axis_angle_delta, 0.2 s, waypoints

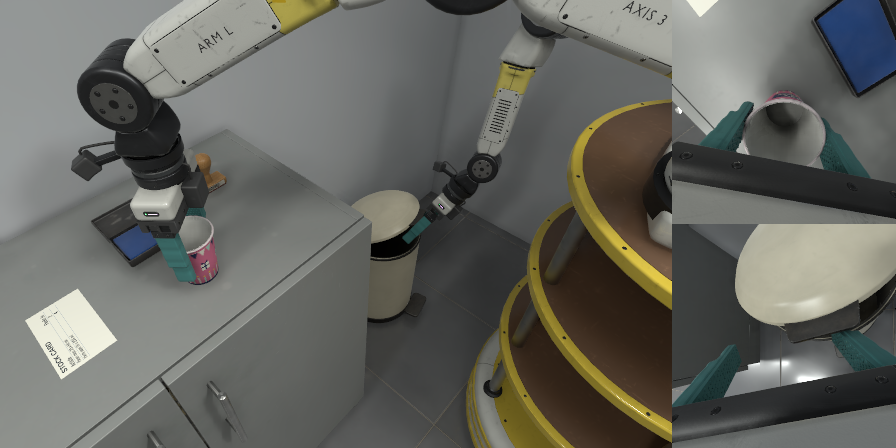R 583 21 447, 38 39 -84, 21 -92 -34, 110. L 598 615 850, 0 0 -100, 66 -75 0, 73. Camera 148 764 1328, 50 -49 -71, -72 -69 -2

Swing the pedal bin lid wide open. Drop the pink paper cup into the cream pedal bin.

right position: 2.6 0.6 4.7; rotation: 0.28 -0.46 0.84 0.8
left position: 0.0 0.0 0.0; rotation: 0.54 -0.84 -0.06 0.1; gripper: 7.2
